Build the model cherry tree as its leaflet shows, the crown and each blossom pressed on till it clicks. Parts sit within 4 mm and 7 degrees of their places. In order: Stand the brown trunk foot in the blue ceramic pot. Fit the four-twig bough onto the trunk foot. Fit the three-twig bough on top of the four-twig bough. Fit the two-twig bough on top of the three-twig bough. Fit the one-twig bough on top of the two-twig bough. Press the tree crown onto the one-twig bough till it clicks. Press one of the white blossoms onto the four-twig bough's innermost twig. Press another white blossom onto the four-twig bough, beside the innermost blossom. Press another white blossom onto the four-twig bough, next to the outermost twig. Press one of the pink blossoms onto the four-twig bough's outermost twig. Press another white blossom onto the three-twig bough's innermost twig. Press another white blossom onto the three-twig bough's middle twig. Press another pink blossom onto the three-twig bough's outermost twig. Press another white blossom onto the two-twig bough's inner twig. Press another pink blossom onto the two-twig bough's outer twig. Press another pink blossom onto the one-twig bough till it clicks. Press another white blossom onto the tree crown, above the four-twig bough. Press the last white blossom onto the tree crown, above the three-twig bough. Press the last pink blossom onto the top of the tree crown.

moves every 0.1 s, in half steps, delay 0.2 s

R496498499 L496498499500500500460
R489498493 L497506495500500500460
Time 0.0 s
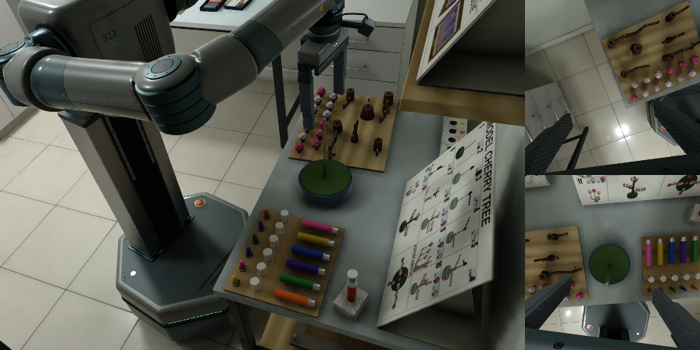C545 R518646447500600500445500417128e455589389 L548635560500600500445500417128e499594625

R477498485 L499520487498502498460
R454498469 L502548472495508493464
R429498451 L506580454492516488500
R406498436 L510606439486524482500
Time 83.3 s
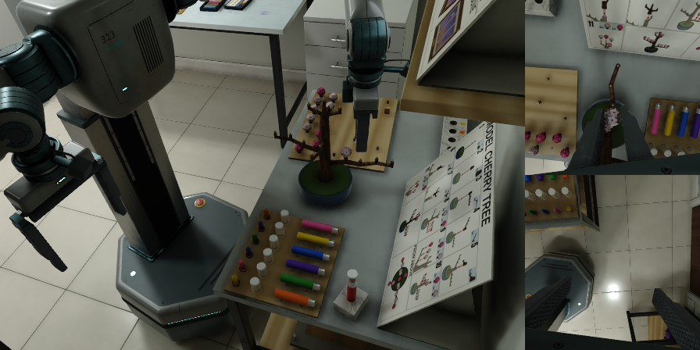C545 R407646367500600500445500417128e328599342 L538671440500600501490501401025e534587523

L499526504
L500520502e500508492
L500514502500500500500
L500512502
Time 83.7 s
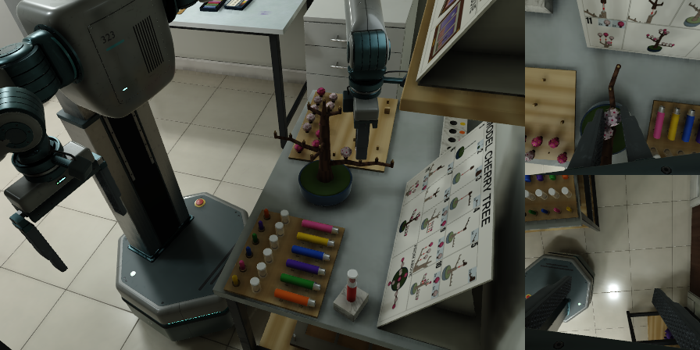C545 R407646367500600500445500417128e328599342 L538676440500600502490502401025e535589523

hold
L499504504
hold
hold
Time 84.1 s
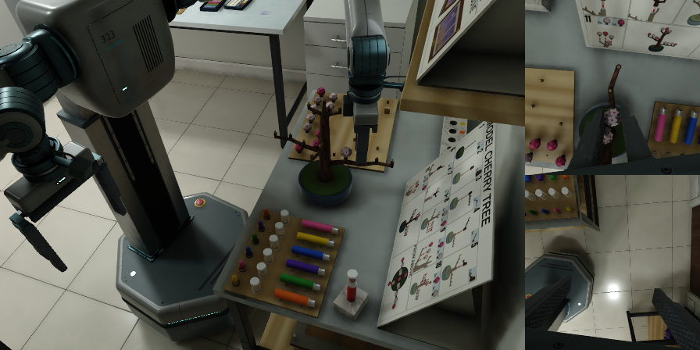C545 R407646367500600500445500417128e328599342 L538678440500600502490502401025e535590522

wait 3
L500498502
hold
L498498502
hold
hold
L500506502500500502500
L502512502502500502500
L502516502503500505500
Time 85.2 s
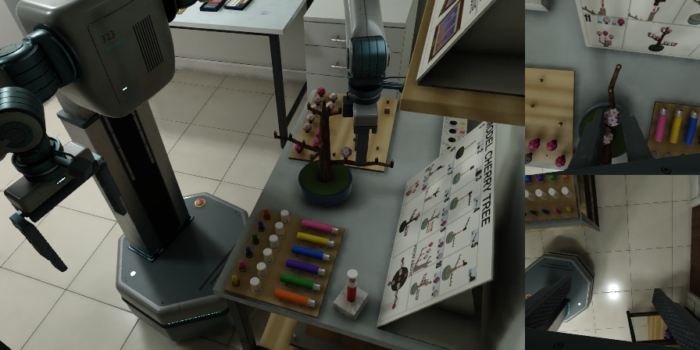C545 R407646367500600500445500417128e328599342 L538678440500600502490502401025e535590522

L502516502503500505500
L502520502503500505500
L502524502501500504500
hold
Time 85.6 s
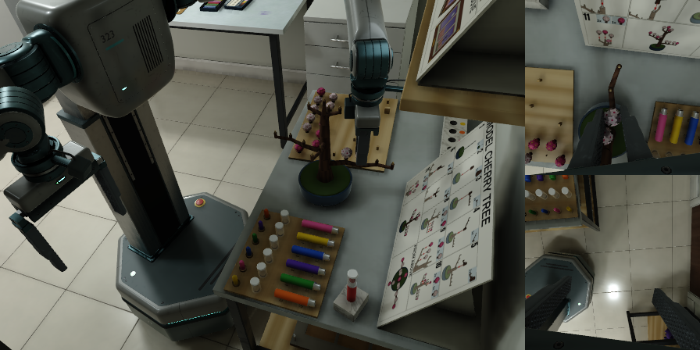C545 R407646367500600500445500417128e328599342 L538680440498600503490503401025e535592521

L500520502
L499510504498500498500
L497500505497500495500
L497490505497500493500
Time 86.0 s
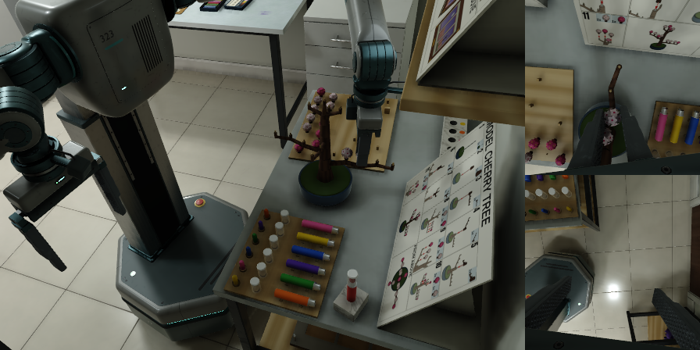C545 R406646367500600500445500417128e328599342 L539680440496600504490503401025e535592520

L497482505497500495500
hold
L499486504
hold
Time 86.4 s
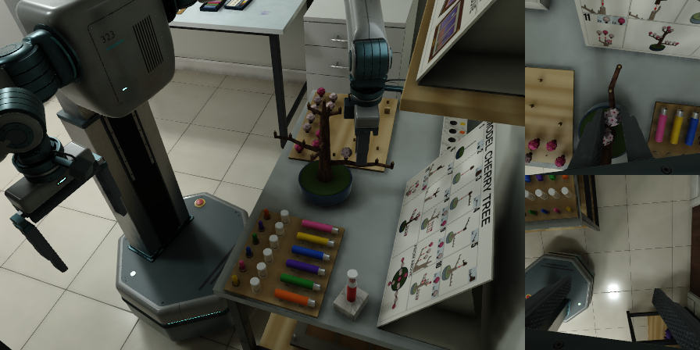C545 R407646367500600500445500417128e328599342 L538679440500600502490502401025e535591522

hold
hold
L502492502500498500513
hold
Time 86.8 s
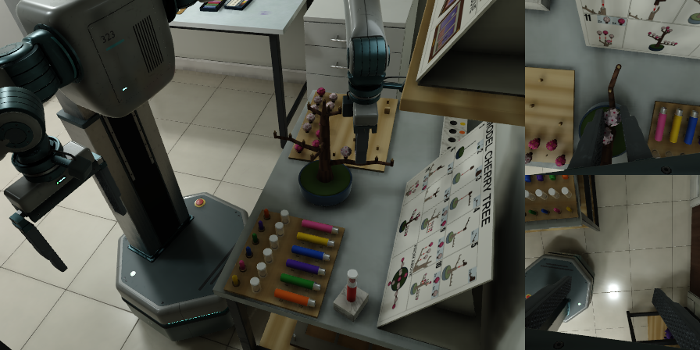C545 R407646367500600500445500417128e328599342 L538678440500600502490502401025e535590522

hold
hold
L498492502
L498480502
L499466506
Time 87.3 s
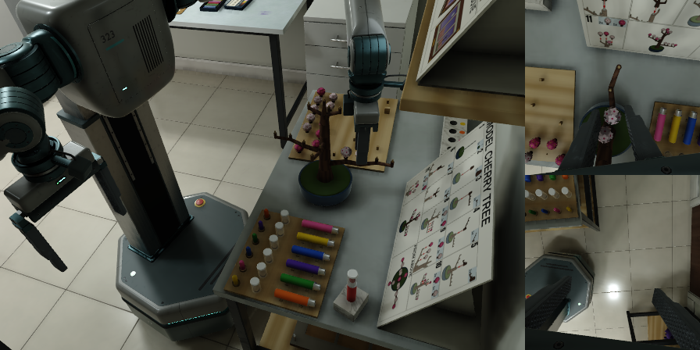C545 R407646367500600500445500417128e328599342 L538678440500600502491502400038e535590522

L499454512500502500500e497472512
L502444535500504500500
L504440566500508500500
L500448598498512500500
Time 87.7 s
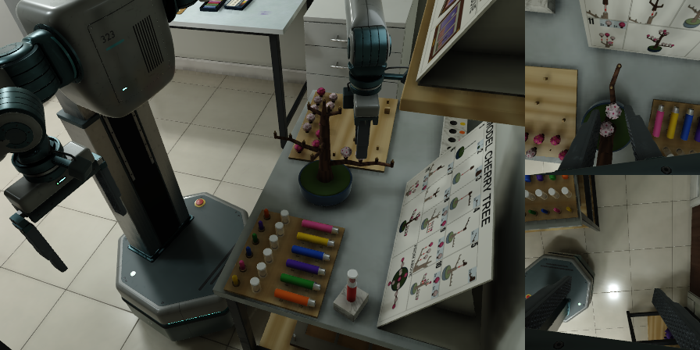C545 R407646367500600500445500417128e328599342 L538671442500600502490502401038e534586525

L497466622498514500500
L486492636498516500500e504494630
L470520641500516500500
L455544637500516502500
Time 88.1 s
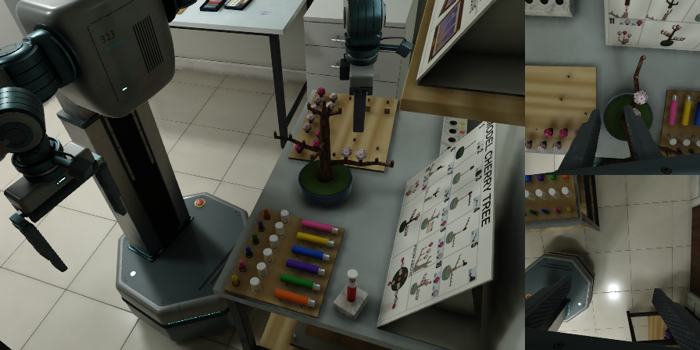C545 R407646367500600500445500417128e328599342 L538664460501600501482501402038e535582544

L442562630500514502500
L435576627502512502500
L428582619502510500500e487544595
L423584614500508502500e482544590
